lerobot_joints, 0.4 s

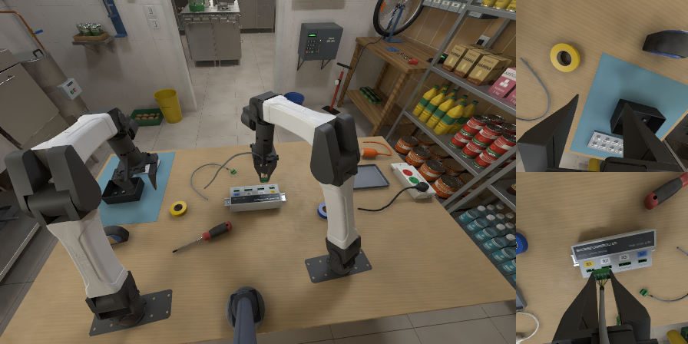R joints 25 26 72 87 85 30, 343 -125 133, -10 5 -99, 9 100 4, 25. L joints 1 26 75 80 90 3, 398 292 109, -3 0 -100, -4 100 0, 75. Camera -82 -16 644, 66 -13 -74, -20 -98 0
{"right_j1.pos": 25.4, "right_j2.pos": 25.8, "right_j3.pos": 71.5, "right_j4.pos": 86.8, "right_j5.pos": 85.2, "right_j6.pos": 30.2, "right_grip.pos": 33, "left_j1.pos": 0.9, "left_j2.pos": 26.1, "left_j3.pos": 75.4, "left_j4.pos": 79.9, "left_j5.pos": 90.0, "left_j6.pos": 3.4, "left_grip.pos": 100}

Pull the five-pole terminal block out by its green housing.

{"right_j1.pos": 25.4, "right_j2.pos": 25.8, "right_j3.pos": 71.5, "right_j4.pos": 86.7, "right_j5.pos": 85.2, "right_j6.pos": 30.2, "right_grip.pos": 19, "left_j1.pos": 0.9, "left_j2.pos": 26.1, "left_j3.pos": 75.4, "left_j4.pos": 79.9, "left_j5.pos": 90.0, "left_j6.pos": 3.4, "left_grip.pos": 100}
